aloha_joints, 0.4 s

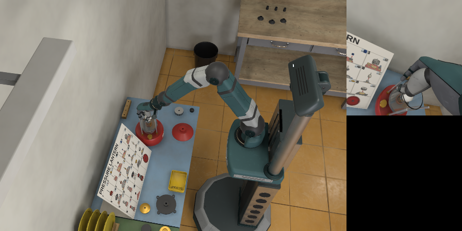R joints 10 30 115 -2 13, 613 -78 275, 5 13 -99, 93 -36 0, 5, tips 15 32 124, 16 61 126, 6 43 74. Torso joints 785. Base. Camera 280 920 1763, 10 -57 -81, -99 -16 0
[0.180, 0.518, 2.002, -0.042, 0.231, 0.05, 0.015, 0.032, 0.124, 0.016, 0.061, 0.126, 0.006, 0.043, 0.074, 0.785, 0.000, 0.000, 0.000]

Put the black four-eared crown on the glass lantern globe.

[0.019, 0.494, 2.148, -0.144, 0.099, 0.05, 0.015, 0.033, 0.124, 0.016, 0.061, 0.126, 0.006, 0.043, 0.073, 0.785, 0.000, 0.000, 0.000]
